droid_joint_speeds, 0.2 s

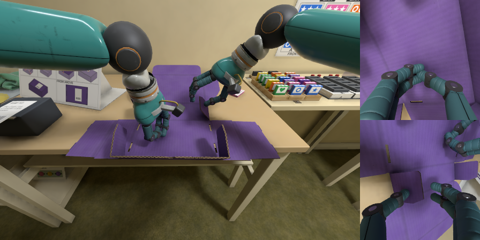R joints 55 35 -39 81 70 -66 -55, 567 -67 835, 23 53 -82, -12 85 52, 40, tips 0 -29 145, 12 28 146, -12 28 147. L joints 69 38 -74 97 55 -73 54, 474 60 776, 23 -9 -97, -90 37 -25, 0, tips 0 3 141, 12 0 143, -12 -1 143. Torso joints 477. Base. Head 0 38. Camera 193 0 1042, 79 0 -62, 0 -100 0

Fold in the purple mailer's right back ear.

[0.21, -0.34, -0.28, -0.33, -0.42, 0.03, 0.26, 0.69, 0.000, 0.000, 0.000, 0.000, 0.000, 0.000, 0.000, 0.000, 0.000, 0.00, 0.00, 0.00, 0.00, 0.00, 0.00, 0.00, 1.00, 0.000, 0.011, -0.001, 0.000, 0.000, 0.000, 0.000, 0.000, 0.000, 0.000, 0.000, 0.000, 0.00, 0.00, 0.00]
